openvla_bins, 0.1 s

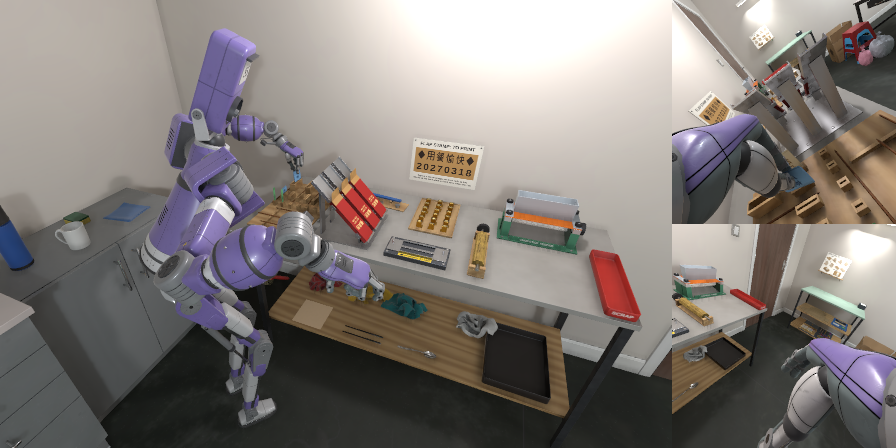R 38 150 804, 6 68 73, 99 7 -15, 88, tips 15 -5 124, 24 98 126, 6 98 125, -10 40 66. L -185 -250 1685, 13 86 50, -91 -10 40, 0, tips 15 -38 125, 17 -52 126, 6 -43 66, -10 -41 59. Base. Camera 881, -1 -84 -54

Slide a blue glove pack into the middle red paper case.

128 128 128 128 128 128 234 128 128 128 128 128 128 128 128 128 128 128 128 137 124 110 125 132 121 1 128 128 128 128 128 128 128 127 127 128 128 128 128 128 128
